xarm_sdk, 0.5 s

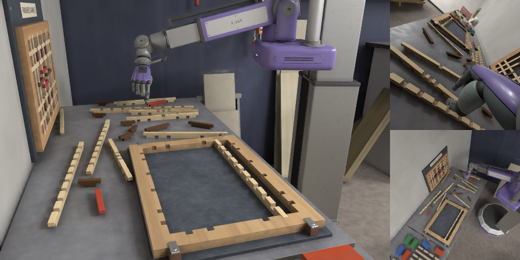R 592 207 858, 1 1 -100, -11 99 1, 7, tips 15 29 122, 15 66 123, 6 36 87, -9 31 78, -18 32 70. Base. Camera 333 1503 1202, 5 -94 -34, -100 -5 0
arm.set_servo_cartesian([591.9, 206.6, 857.6, 179.4, 0.4, -173.8])
arm.set_gripper_position(64)
arm.move_thumb(14.8, 29.0, 122.3)
arm.move_index(15.2, 66.1, 122.7)
arm.move_middle(5.9, 36.0, 86.9)
arm.move_ring(-8.6, 31.3, 78.0)
arm.move_little(-18.4, 32.3, 70.0)
base.move(0.0, 0.0, 0.0)

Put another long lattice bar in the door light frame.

arm.set_servo_cartesian([605.5, 185.2, 840.9, 180.2, 0.1, -170.7])
arm.set_gripper_position(66)
arm.move_thumb(14.7, 29.2, 122.3)
arm.move_index(15.0, 66.4, 123.0)
arm.move_middle(5.8, 36.0, 86.6)
arm.move_ring(-8.6, 31.2, 77.7)
arm.move_little(-17.9, 32.2, 70.0)
